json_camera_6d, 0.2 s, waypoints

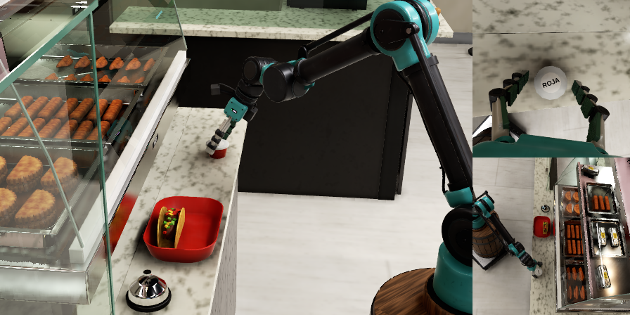R -52 -42 1985, -45 72 52, 35 -40 85, 91. Camera 1686, 1 -90 -43
{"arm": {"position": [-0.052, -0.042, 1.985], "rotation": [-0.819, -0.569, 0.073, 0.351, -0.397, 0.848], "gripper": 0.091}}

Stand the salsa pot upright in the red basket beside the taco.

{"arm": {"position": [-0.052, -0.042, 1.985], "rotation": [-0.819, -0.570, 0.072, 0.351, -0.397, 0.848], "gripper": 0.090}}
